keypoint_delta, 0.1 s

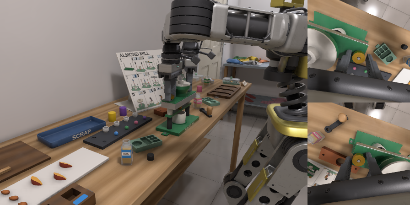R 147 229 928, 0 100 0, -4 0 -100, 37. L 61 230 793, 0 100 0, -43 0 -90, 37. Base. Camera 1193, 0 31 95, 100 0 0

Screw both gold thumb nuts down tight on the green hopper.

R500500500472500494528500506 L500500500528500495472500505 B500500500
